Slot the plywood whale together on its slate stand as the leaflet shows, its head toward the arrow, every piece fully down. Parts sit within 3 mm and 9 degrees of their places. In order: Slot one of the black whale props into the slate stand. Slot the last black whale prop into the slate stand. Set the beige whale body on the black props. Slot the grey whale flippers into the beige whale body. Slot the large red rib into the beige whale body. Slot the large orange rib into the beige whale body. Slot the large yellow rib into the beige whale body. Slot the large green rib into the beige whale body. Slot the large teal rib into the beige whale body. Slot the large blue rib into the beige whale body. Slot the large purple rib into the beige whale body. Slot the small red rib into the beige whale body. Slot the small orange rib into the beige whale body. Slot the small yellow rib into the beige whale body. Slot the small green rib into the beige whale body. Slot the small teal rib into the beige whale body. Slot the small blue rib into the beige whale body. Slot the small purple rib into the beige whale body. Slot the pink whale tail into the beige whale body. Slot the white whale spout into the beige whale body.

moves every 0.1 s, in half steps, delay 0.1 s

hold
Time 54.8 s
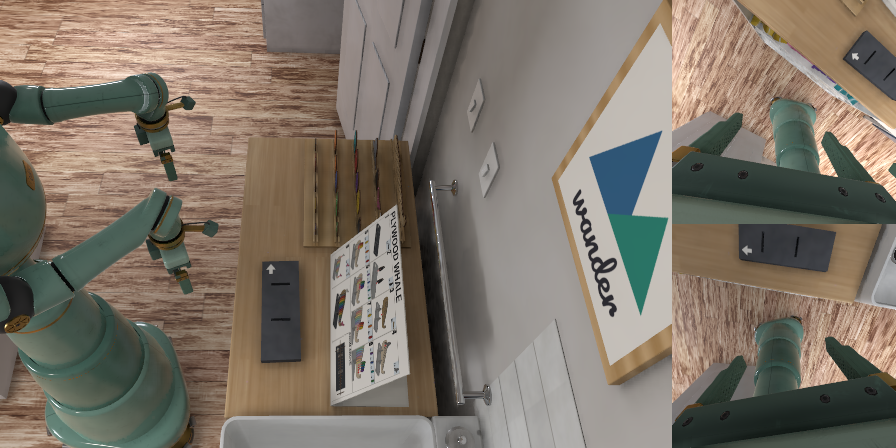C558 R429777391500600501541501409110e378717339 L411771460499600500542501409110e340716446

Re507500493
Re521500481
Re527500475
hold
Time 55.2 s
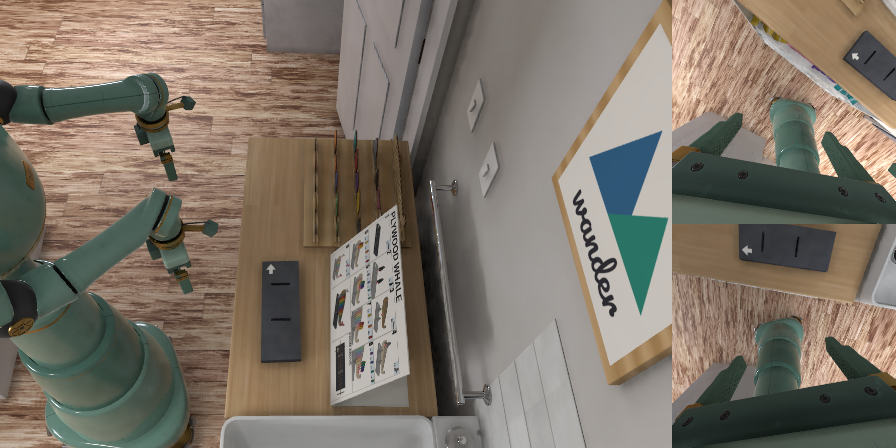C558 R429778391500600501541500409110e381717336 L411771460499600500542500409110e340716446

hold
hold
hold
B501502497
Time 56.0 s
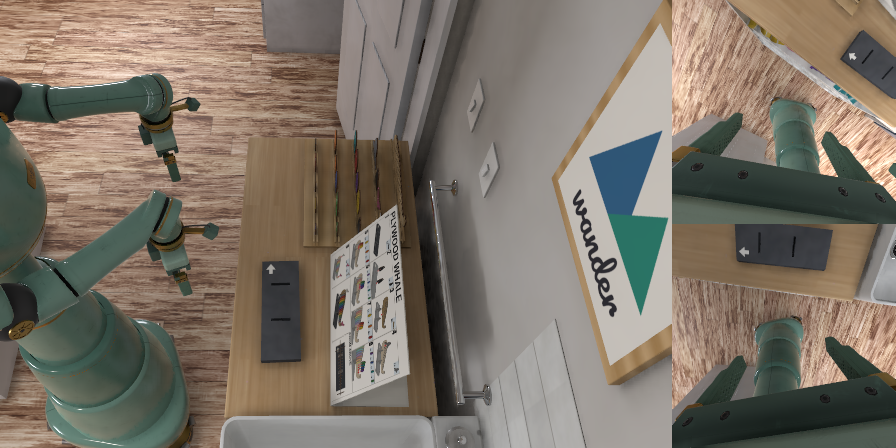C558 R429778390500600501537501407110e380717337 L414771459499600501538501407110e342716449

B511523450
B512527442
B514530435
B516533428
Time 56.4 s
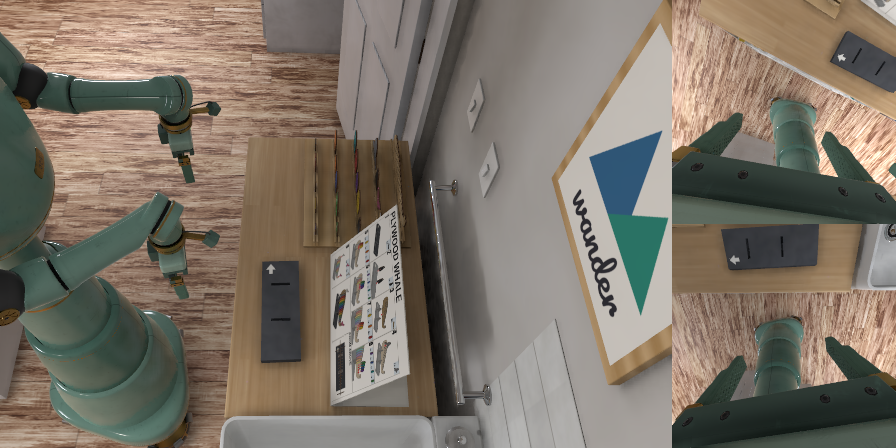C558 R430778388500600501523501403110e374717342 L426771459499600500523501403110e351716459

B517536423
B518537420
B518538418
B518538418
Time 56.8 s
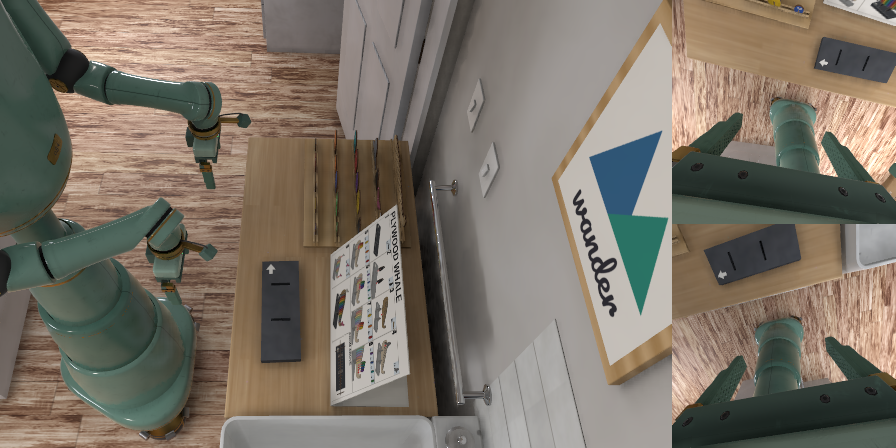C558 R430777385500600501500501400110e365717353 L442771455500600500501500400110e369716471

L500498497 B519539417
B519538418
B517535423
B516534426
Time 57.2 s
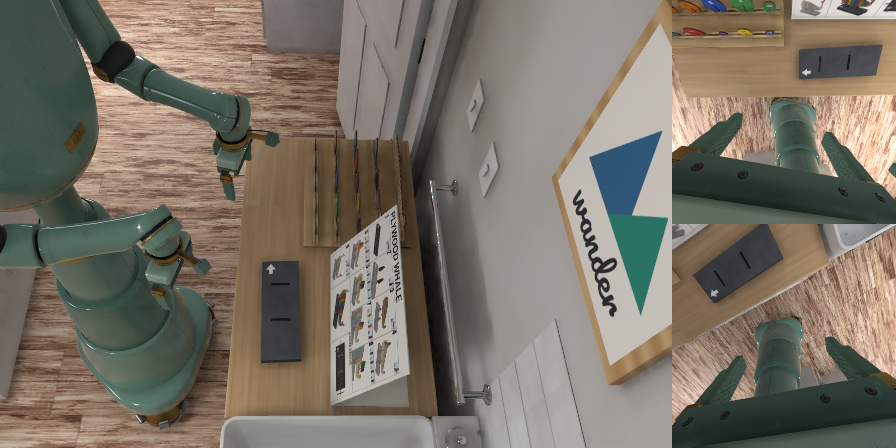C558 R430778382500600501476501403110e359717366 L458771447500600501477500403110e391716480

B515532431
B513528440
B511525447
B509521456
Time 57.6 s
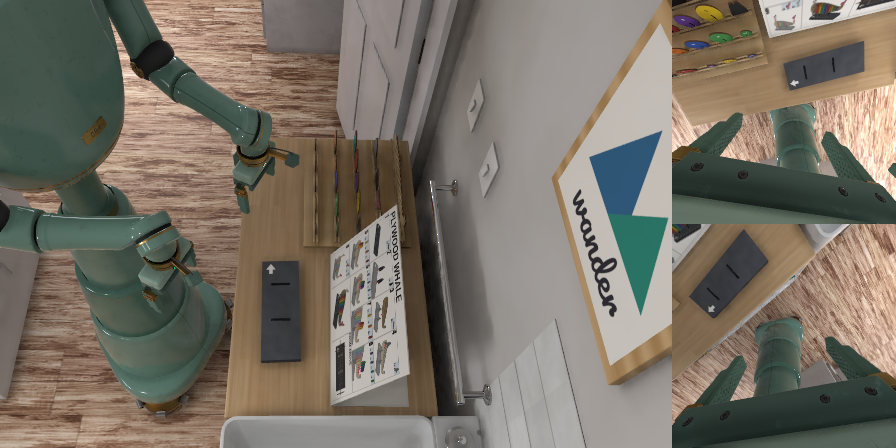C558 R429778379501600500458501409110e356717378 L469771438500600501459500409110e410716483

B508517465
B506512475
B503507486
hold
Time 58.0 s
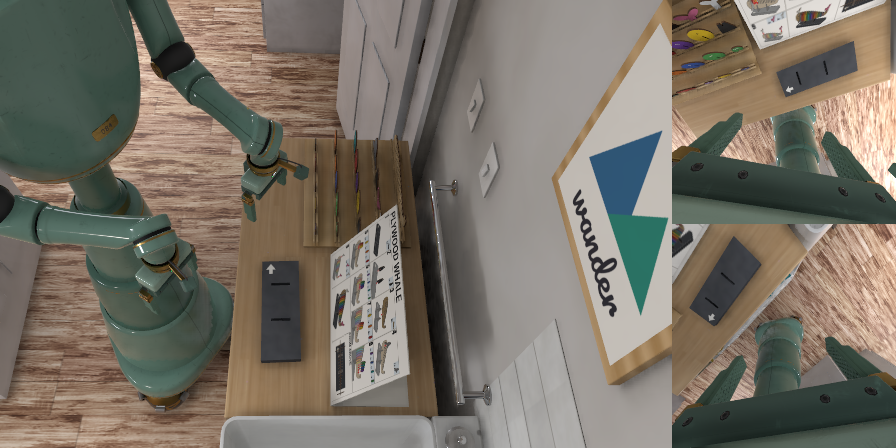C558 R429778378500600500450501414110e356717384 L474771433500600501450500413110e421716483

hold
hold
hold
hold
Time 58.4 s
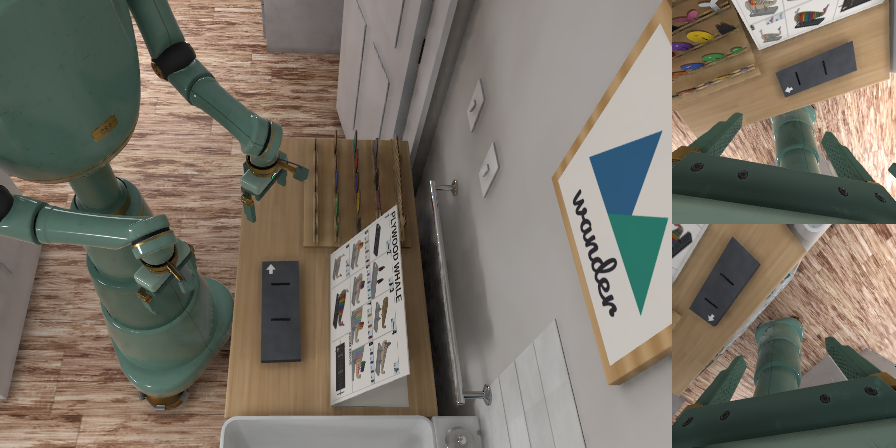C558 R428778378501600500449501414110e356717385 L474771432500600501450501413110e422716483

R492500487 L514482508500506500460
R479500471 L527460514500514500460
R465498453 L545436522500522500460
R457498440 L558420529500530500460
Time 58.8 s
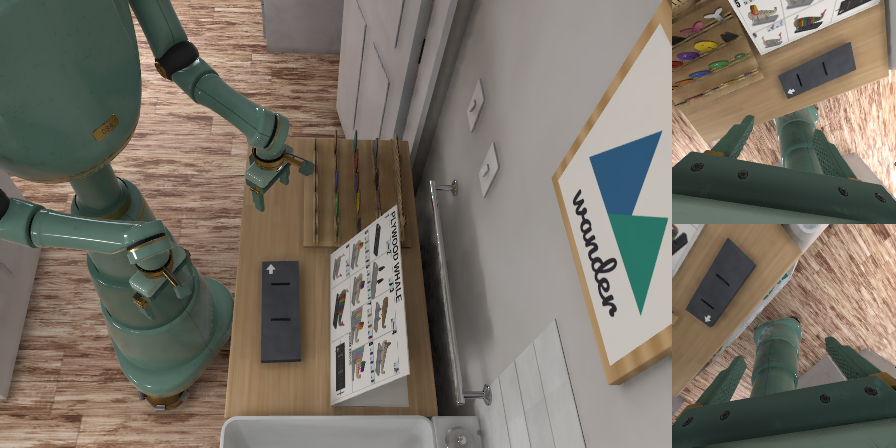C558 R426778374501600500449501414110e354717383 L478766434500600500444500417070e423715483

R450500428 L570406532500534500460
R450500428 L573404535502534501485
R460498439 L573404535502534501500
R470500456 L573404535502534501500
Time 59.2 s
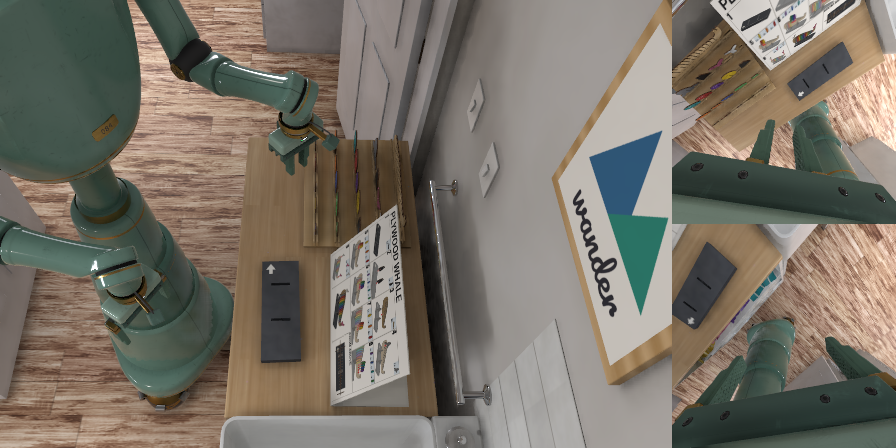C558 R416777360501600500450501414110e346717377 L492746441500600500426500433026e432712480

R485500477 L568410531501530498500e526458401
L560420530501526498500e513446374
R498500499 L549428527503526500500e523436389
L558418532504530501500e548424419
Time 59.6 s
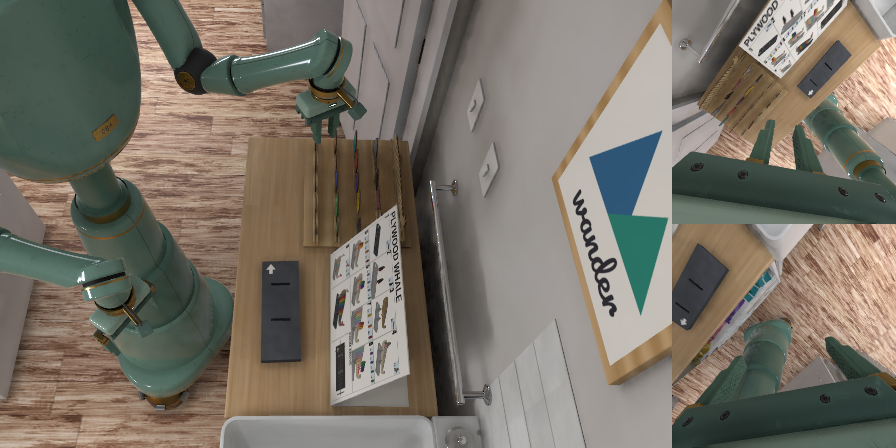C558 R413778356501600500450501414110e342716374 L506729448500600499413499450026e439704463

L566408535503534500500e565414443
L572402536503536500500e574408464
L572402536503534500500e576408485
L572402536503534500500e576406500
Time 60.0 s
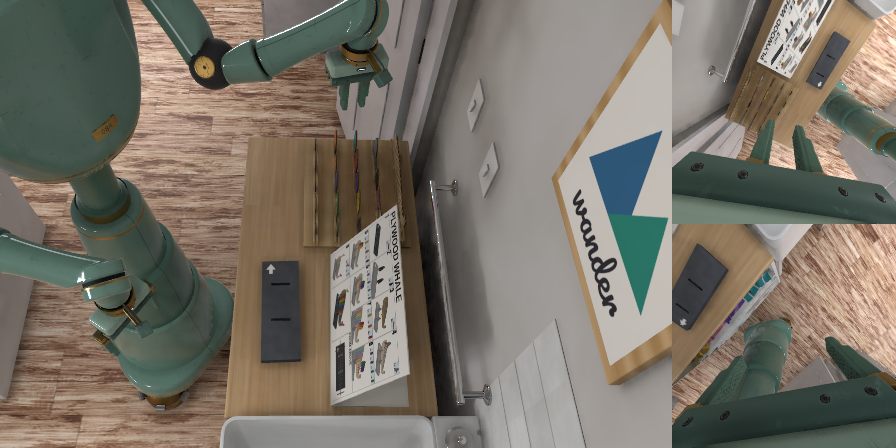C558 R413778356501600500450501414110e342717374 L520710454499600500404499473026e451686450

L566406535501532498500e566410510
L554424528501526498500e551424514
L538446519501518498500e535444513
L519472511501510498500
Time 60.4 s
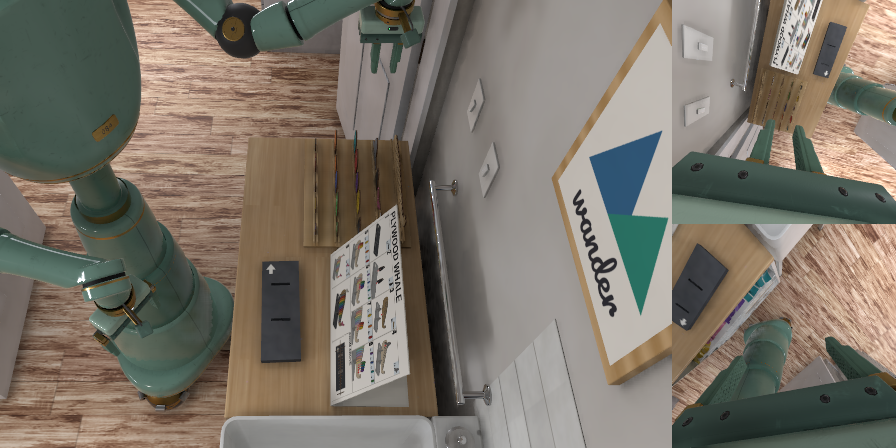C558 R413778356501600500450501414110e342716374 L532693460499600500400499493026e465668451

L505490503
hold
hold
hold
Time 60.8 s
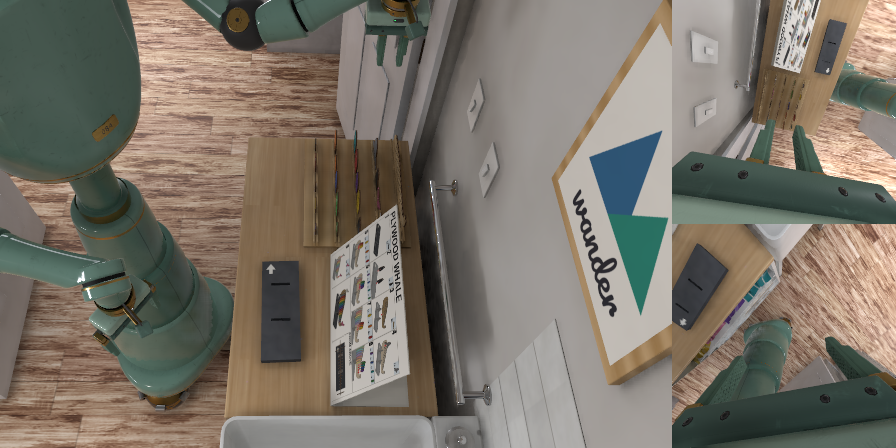C558 R413778356501600500449501414110e342717374 L534691461500600500400500496026e468664452

hold
R500502500 L500502500
R500510500e498510499 L500510500e499506494
R498520499e499522502 L500520500e499514492
R497528500e501534506 L500528500e499524492
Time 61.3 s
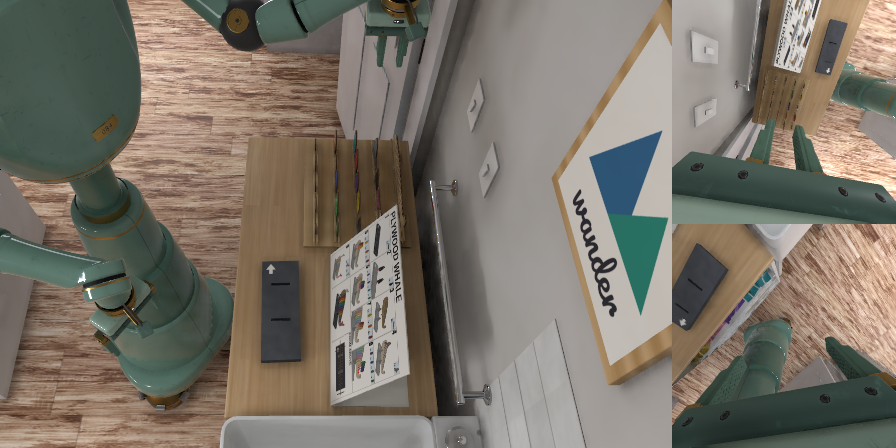C558 R413779356501600500450501414110e342717374 L534692461500600500400500496026e467665451

R499536502e501540508 L499536502e499534494
R499546502e503544507 L499546502e498542496
R500554500e504544505 L499554502e496546495
R500552500e502544504 L499552502e498544496
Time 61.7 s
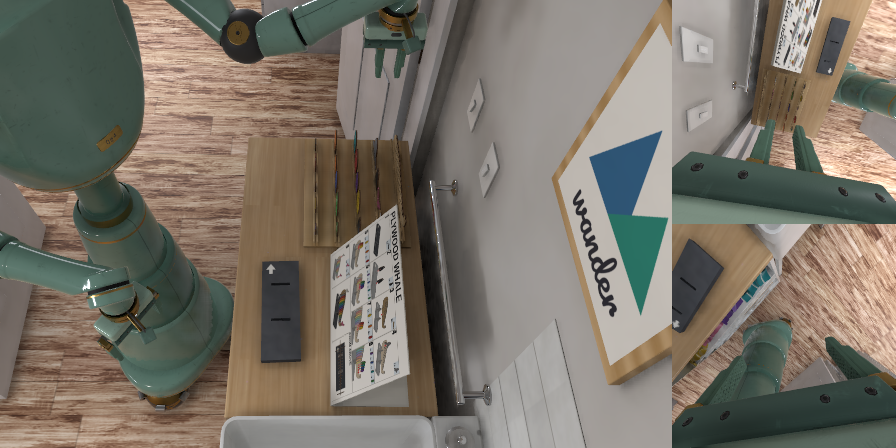C558 R413786356501600500449501414110e343725375 L534699461500600500400500496026e467671450

R500544500e502544504 L500544500e498540496
R499544502e501544506 L498544499e498542496
R499542502e501544506 L498542499e498540496
R500540500e502542504 L500540500e500540497
